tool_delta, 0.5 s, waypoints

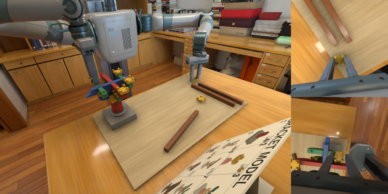R -238 255 544, 0 100 0, -55 0 83, 44. L 297 457 851, 0 100 0, -98 0 -19, 34. Base. Camera 1223, -4 56 83, 100 7 0

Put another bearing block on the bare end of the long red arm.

R539485462500500501500 L509540422500500497494 B500500500
